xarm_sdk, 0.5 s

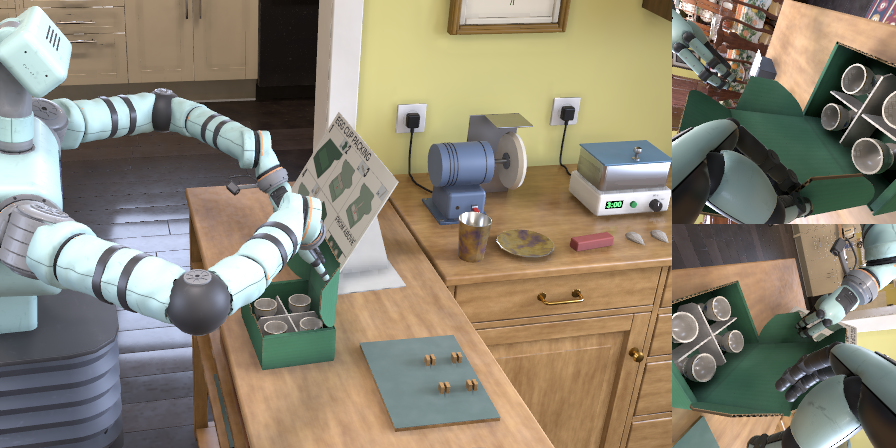R 540 -139 229, 48 1 -88, -2 100 0, 44, tips 13 11 105, 18 68 106, 3 68 106. L 550 62 185, 43 5 -90, -12 99 0, 0, tips 13 -23 104, 17 -31 101, 4 -35 103. Base. Camera 110 -1597 1106, 26 85 -46, 96 -27 5
right.set_servo_cartesian([539.9, -138.9, 229.0, 179.9, 28.7, -179.0])
right.set_gripper_position(468)
right.move_thumb(12.8, 10.7, 104.7)
right.move_index(17.7, 67.7, 105.6)
right.move_middle(3.3, 67.6, 105.6)
left.set_servo_cartesian([550.4, 61.6, 184.7, 179.9, 25.7, -173.4])
left.set_gripper_position(0)
left.move_thumb(13.2, -22.9, 103.6)
left.move_index(16.6, -31.2, 100.9)
left.move_middle(4.0, -34.6, 103.1)
base.move(0.0, 0.0, 0.0)

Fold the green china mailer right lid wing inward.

right.set_servo_cartesian([563.3, -113.2, 182.6, 180.5, 28.5, -182.9])
right.set_gripper_position(469)
right.move_thumb(12.7, 10.2, 104.6)
right.move_index(18.1, 67.3, 105.5)
right.move_middle(3.3, 67.7, 105.6)
left.set_servo_cartesian([550.6, 61.7, 184.4, 179.9, 25.7, -173.2])
left.move_thumb(19.6, -58.1, 86.5)
left.move_index(13.6, -13.3, 87.1)
left.move_middle(4.9, -24.4, 95.9)
base.move(0.1, 0.0, 0.0)
